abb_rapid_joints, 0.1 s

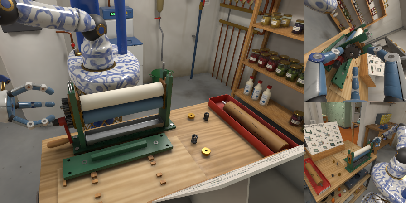R joints 65 65 23 71 30 108 -80, 418 -205 182, 1 98 -18, 87 8 50, 67, tips 0 -41 146, 36 21 147, -36 21 147. Torso joints 584. Base. Camera 987 -125 519, -77 34 -54, 39 92 2
MoveAbsJ [64.7,65.2,22.8,71.1,30.2,108.0,-79.6], vmax, fine, tool0;
g_MoveTo 67.0;
Set_thumb [0.0,-41.4,146.4];
Set_index [36.0,20.8,146.5];
Set_middle [-35.9,20.9,146.6];
Set_torso [584.4];
Set_base [0.0,0.0,0.0];

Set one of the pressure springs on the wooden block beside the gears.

MoveAbsJ [63.5,52.1,21.4,77.5,26.3,100.5,-78.7], vmax, fine, tool0;
g_MoveTo 66.9;
Set_thumb [0.0,-42.1,146.2];
Set_index [35.9,20.9,146.6];
Set_middle [-36.2,20.6,146.4];
Set_base [0.0,-0.1,0.0];
